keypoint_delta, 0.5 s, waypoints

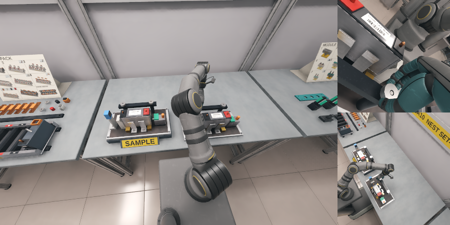R 177 517 437, -1 100 -2, -11 -2 -99, 21, tips 13 20 104, 18 54 105, 3 54 105. Base. Head -6 53. Camera 633, 0 80 61, 100 0 0

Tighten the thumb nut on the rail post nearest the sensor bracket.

R499500502500500504494500496t500498501i500502500m500502500 B500500500
